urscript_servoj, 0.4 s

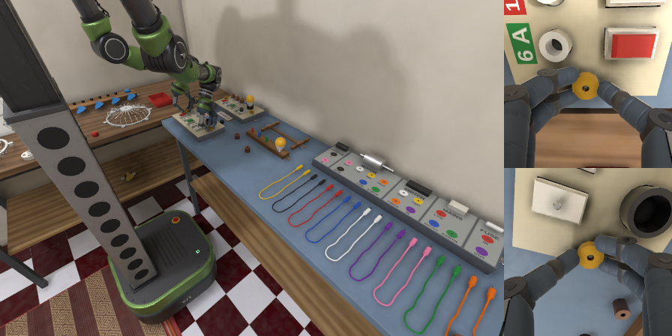R joints -37 21 50 9 -106 14, 416 41 850, 3 1 -100, 92 39 4, 14, tips 0 -16 143, 12 15 145, -12 16 145. L joints 7 4 72 -9 -112 -15, 416 278 850, 4 0 -100, -99 11 -4, 15, tips 0 17 145, 12 -17 146, -12 -15 146. Torso joints 827. Base. Camera -31 -824 1413, 48 59 -65, 77 -64 0
servoj([-0.6458, 0.3588, 0.8649, 0.1496, -1.8571, 0.2452]) # right
rq_move(226) # right
set_thumb([0.000, -0.016, 0.143]) # right
set_index([0.012, 0.015, 0.145]) # right
set_middle([-0.012, 0.016, 0.145]) # right
servoj([0.1287, 0.0708, 1.2594, -0.1602, -1.9613, -0.2547]) # left
rq_move(224) # left
set_thumb([0.000, 0.017, 0.145]) # left
set_index([0.012, -0.017, 0.146]) # left
set_middle([-0.012, -0.015, 0.146]) # left
set_torso([0.827])
set_base([0.000, 0.000, 0.0000])

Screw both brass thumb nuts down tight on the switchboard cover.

servoj([-0.5405, 0.2220, 1.0609, 0.6120, -1.5607, 1.0934]) # right
rq_move(254) # right
set_thumb([0.000, 0.001, 0.135]) # right
set_index([0.012, 0.003, 0.140]) # right
set_middle([-0.012, 0.003, 0.140]) # right
servoj([-0.0030, -0.0414, 1.3844, -0.6094, -1.6227, -1.1005]) # left
rq_move(254) # left
set_thumb([0.000, 0.012, 0.143]) # left
set_index([0.012, -0.010, 0.144]) # left
set_middle([-0.012, -0.011, 0.145]) # left
set_base([0.000, 0.000, 0.0001])
